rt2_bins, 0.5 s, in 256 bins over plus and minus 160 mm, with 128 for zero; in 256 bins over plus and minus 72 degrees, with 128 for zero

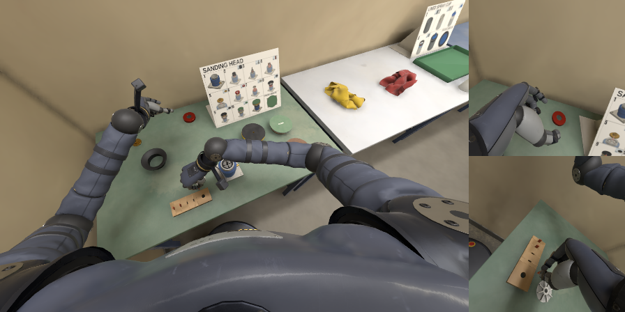R 326 106 100, 0 0 -100, -23 97 0, 0, tips 15 39 124, 16 52 125, 6 44 63, -10 42 56, -22 42 51. L 629 201 241, 53 -53 -66, -71 -71 0, 40, tips 15 -9 124, 15 -84 125, 6 -43 74, -10 -40 66, -21 -39 60. Base. Camera 115 -9 690, 48 -7 -87, -14 -99 0

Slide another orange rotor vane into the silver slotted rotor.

0 171 54 166 128 128 123 255 128 128 128 128 128 128 128 128 128 128 128 128 128 128 128 128 128 128 128 128 128 150 128 128 128 128 128 128 128 128 128 128 128 128 128 128 128 128 128 128
